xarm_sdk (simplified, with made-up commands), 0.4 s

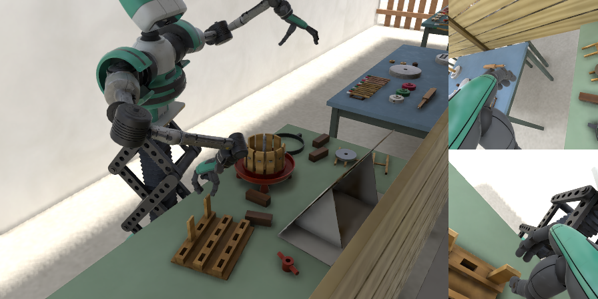R 317 -285 902, -4 0 -100, -100 8 4, 30, tips 15 25 124, 24 69 125, 7 69 126, -10 40 66, -21 39 60. L 485 457 1193, -1 0 -100, -94 -34 1, 96, tips 15 32 111, 21 -125 111, 4 -125 113, -12 -126 108, -30 -122 88. Base. Camera 733 -1251 1695, -29 81 -52, 95 32 -3
right.set_servo_cartesian([317.0, -284.9, 902.0, 177.8, -0.4, -94.8])
right.set_gripper_position(264)
right.move_thumb(15.0, 24.6, 124.2)
right.move_index(23.7, 69.2, 125.3)
right.move_middle(6.8, 69.5, 125.8)
right.move_ring(-10.2, 40.5, 66.4)
right.move_little(-21.2, 39.3, 59.6)
left.set_servo_cartesian([484.7, 457.3, 1192.8, 179.6, -0.1, -70.0])
left.set_gripper_position(850)
left.move_thumb(15.0, 32.0, 111.3)
left.move_index(21.0, -125.0, 111.2)
left.move_middle(3.7, -125.4, 112.5)
left.move_ring(-12.4, -125.9, 108.5)
left.move_little(-29.8, -121.7, 87.6)
base.move(0.0, 0.0, 0.0)

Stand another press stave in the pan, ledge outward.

right.set_servo_cartesian([317.6, -284.7, 873.3, 178.2, -0.1, -94.7])
right.set_gripper_position(262)
right.move_thumb(14.8, 24.2, 124.2)
right.move_index(23.6, 68.6, 125.3)
right.move_middle(6.8, 69.5, 125.7)
right.move_ring(-10.4, 40.6, 65.6)
right.move_little(-21.6, 39.3, 59.0)
left.set_servo_cartesian([484.9, 457.5, 1192.6, 179.6, -0.1, -70.0])
left.move_thumb(15.1, 31.9, 111.5)
left.move_index(20.9, -124.7, 111.7)
left.move_middle(3.8, -125.2, 111.8)
left.move_ring(-12.5, -126.5, 108.6)
left.move_little(-29.8, -121.8, 87.6)
base.move(-0.1, -0.1, 0.0)
